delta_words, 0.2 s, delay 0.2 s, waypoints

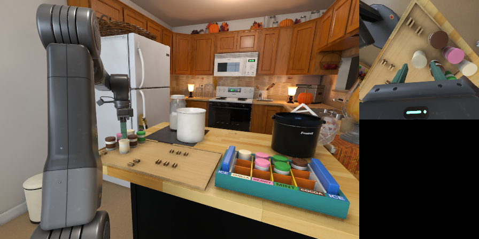R -250 237 757, 0 100 0, -36 0 93, 60. Base. Camera 337, 0 22 98, 100 -2 0

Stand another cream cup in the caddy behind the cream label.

R down 14 tipaway 0 B500500500
